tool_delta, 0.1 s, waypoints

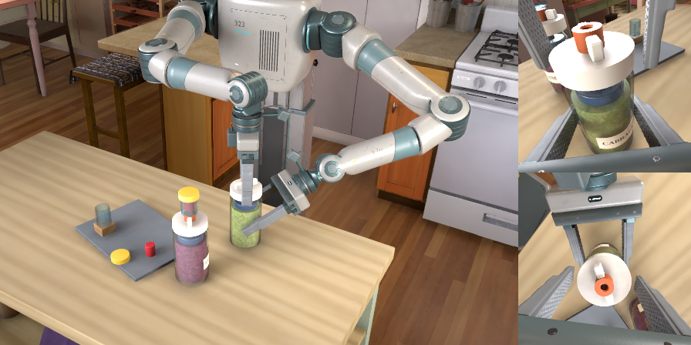R -12 727 1155, 0 100 0, 6 0 -100, 96. L -19 822 1153, -84 47 -27, -31 0 95, 79. Base. Camera 887, 1 51 86, 100 -3 0

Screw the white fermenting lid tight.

R501500500500500376500 L498500501500499499497 B500500500
